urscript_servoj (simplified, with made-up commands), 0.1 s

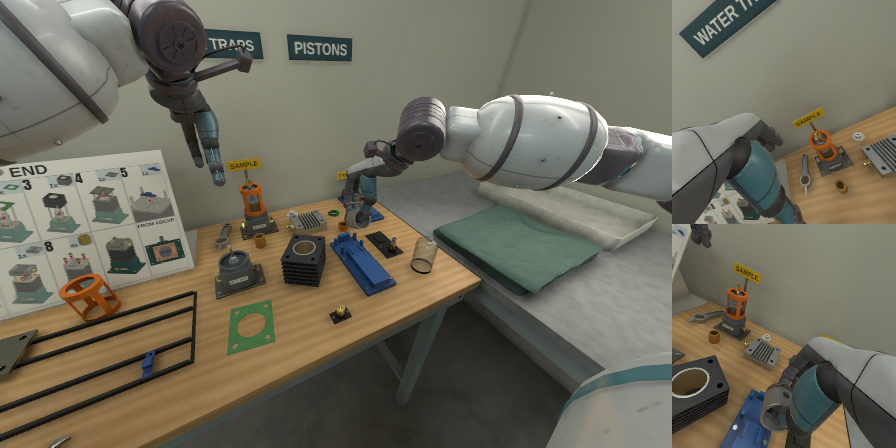R joints -15 95 61 127 73 -67 58, 644 -386 118, 2 15 -99, 99 -16 -1, 28, tips 22 34 152, 29 82 154, 5 84 154. L joints 134 17 -73 93 62 -98 70, 797 -101 251, 0 0 -100, -100 0 0, 119, tips 22 14 152, 30 -130 154, 6 -130 154. Torso joints 269. Base. Camera 254 -50 417, 69 -48 -55, -57 -82 0
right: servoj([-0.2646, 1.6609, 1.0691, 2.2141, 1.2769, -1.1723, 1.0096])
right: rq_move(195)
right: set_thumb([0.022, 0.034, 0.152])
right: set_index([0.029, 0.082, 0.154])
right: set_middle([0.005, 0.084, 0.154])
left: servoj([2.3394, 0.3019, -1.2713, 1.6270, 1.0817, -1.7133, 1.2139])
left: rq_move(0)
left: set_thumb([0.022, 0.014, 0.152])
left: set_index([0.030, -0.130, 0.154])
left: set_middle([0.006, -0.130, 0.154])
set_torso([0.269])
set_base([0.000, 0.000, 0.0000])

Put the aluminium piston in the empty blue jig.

right: servoj([-0.2831, 1.6487, 1.0516, 2.2158, 1.2964, -1.0884, 1.0428])
right: rq_move(226)
right: set_thumb([0.024, 0.053, 0.147])
right: set_index([0.030, 0.068, 0.150])
right: set_middle([0.006, 0.077, 0.152])
set_base([0.000, 0.000, -0.0003])
